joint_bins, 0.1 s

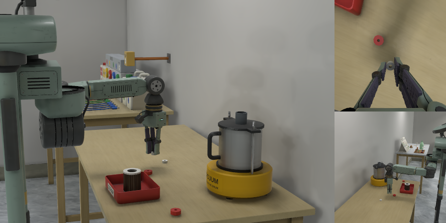R joints -95 95 87 94 85 93 154, 588 400 79, 0 0 -100, -45 89 0, 20. Torso joints 613. Base. Camera 153 -1314 557, 27 95 -19, 96 -27 0

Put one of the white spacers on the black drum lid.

131 131 124 133 123 130 122 29 128 128 128 128
